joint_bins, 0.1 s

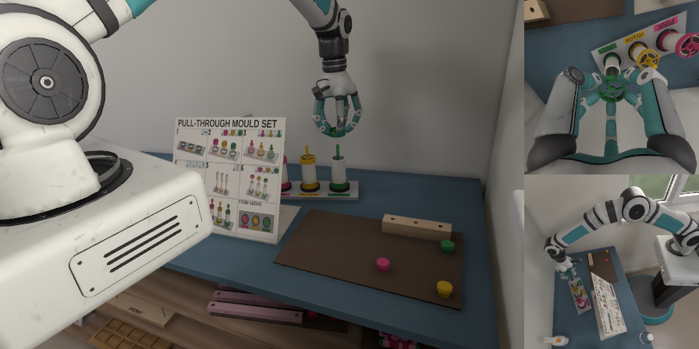R joints -9 57 65 0 59 -35, 733 104 200, -1 0 -100, 72 69 -1, 41, tips 0 -28 145, 27 -9 146, 18 23 146, -18 23 146, -26 -10 145. Torso joints 684. Base. Camera -2 -375 495, 61 67 -42, 68 -72 -13

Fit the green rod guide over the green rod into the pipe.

128 130 126 128 127 128 42 128 128 128 128 128 128 128 128 128 128 128 128 128 128 128 128 128 128 128
